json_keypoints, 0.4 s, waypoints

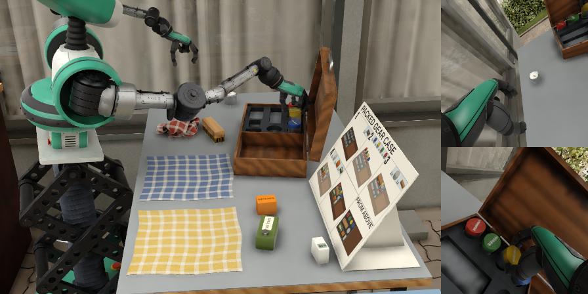R 758 -73 921, 12 -3 -99, 97 -23 13, 37, tips 16 20 124, 24 71 125, 7 72 126, -10 42 56, -22 41 51. L 486 392 1001, 5 0 -100, -100 -1 -5, 62, tips 15 -8 124, 24 -85 125, 6 -85 126, -10 -41 66, -22 -39 59. Base. Camera -50 -1663 1702, 28 84 -46, 94 -33 -3
{"right": {"points": [742.9, -69.8, 1040.5, 730.3, -66.8, 917.8, 785.3, -79.8, 925.1], "thumb": [15.5, 19.6, 124.5], "index": [24.2, 70.8, 125.4], "middle": [6.6, 72.1, 125.5], "ring": [-10.0, 42.0, 56.1], "little": [-21.8, 41.0, 51.0]}, "left": {"points": [480.6, 392.9, 1120.8, 445.4, 392.1, 999.1, 526.9, 392.6, 1002.8], "thumb": [14.6, -8.5, 124.4], "index": [23.7, -84.8, 125.3], "middle": [6.3, -85.3, 125.5], "ring": [-9.7, -40.8, 66.3], "little": [-21.7, -38.9, 59.3]}, "base": [0.0, 0.0, 0.000]}

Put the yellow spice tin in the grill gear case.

{"right": {"points": [741.8, -70.2, 1033.8, 736.4, -68.9, 912.1, 777.0, -78.5, 917.5], "thumb": [16.5, 37.3, 120.6], "index": [22.9, 62.0, 123.6], "middle": [6.1, 63.5, 122.4], "ring": [-10.5, 41.5, 56.7], "little": [-21.1, 40.3, 51.6]}, "left": {"points": [480.5, 392.7, 1120.9, 445.1, 391.9, 999.2, 527.0, 392.4, 1003.0], "thumb": [14.7, -8.8, 124.4], "index": [23.7, -85.0, 125.2], "middle": [6.3, -85.5, 125.6], "ring": [-9.8, -40.8, 66.4], "little": [-21.5, -38.9, 59.4]}}
